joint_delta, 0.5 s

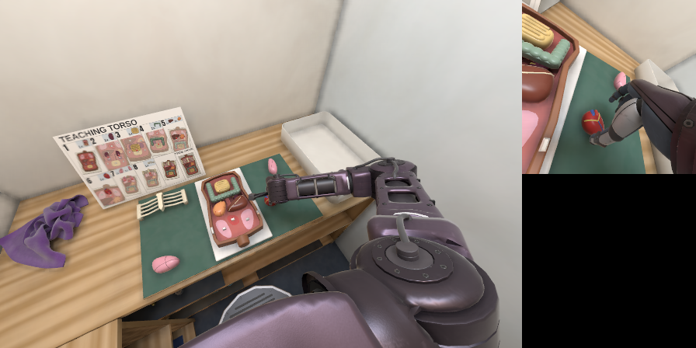R joints 47 55 -85 114 16 -74 97, 443 -212 70, 0 1 -100, 93 -38 0, 44, tips 13 0 105, 12 78 105, 5 37 62, -8 34 55, -18 33 50. Torso joints 763. Base. Camera 119 -33 677, 56 -24 -79, -40 -91 0

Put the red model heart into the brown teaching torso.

R484487499476484508513500t500500500i500500500m500500500r500500500l500500500 B500500500
